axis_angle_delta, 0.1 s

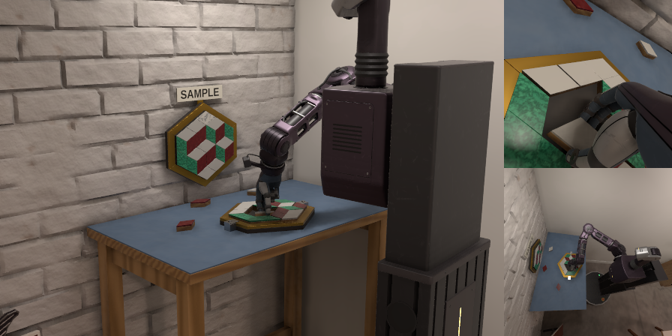R 437 -131 32, -21 15 -97, 80 -54 -26, 32, tips 13 15 105, 20 60 105, 5 60 106, -9 34 50, -18 34 45. Base. Camera -594 1069 494, 65 -73 -21, -74 -67 0

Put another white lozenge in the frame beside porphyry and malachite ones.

position: 0.0 0.0 0.0; thumb: 0.0 -0.1 0.0; index: 0.0 0.1 0.0; middle: 0.0 0.1 0.0; ring: 0.0 -0.1 0.0; little: 0.0 0.0 0.0
